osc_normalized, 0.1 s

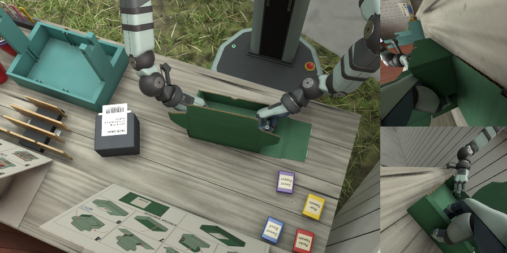R 517 -100 37, 0 7 -100, -11 99 7, 14, tips 13 22 105, 19 49 104, 5 49 103, -10 43 55. L 523 105 24, 79 5 -62, -9 99 -4, 0, tips 12 -35 103, 17 -45 105, 5 -45 105, -8 -36 47. Base. Camera 919 150 1111, -30 -22 -93, -36 93 -10

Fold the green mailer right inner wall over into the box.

[0.000, 0.006, -0.008, -0.111, -0.008, -0.003, 0.61, 0.001, -0.009, 0.000, 0.000, 0.009, 0.000, 0.000, 0.009, -0.001, 0.000, 0.000, 0.000, 0.000, 0.000, 0.000, 0.000, 0.000, 0.000, 1.00, 0.000, 0.000, 0.000, 0.000, 0.000, 0.000, 0.000, 0.000, 0.000, 0.000, 0.000, 0.000, 0.000, 0.000, 0.000]
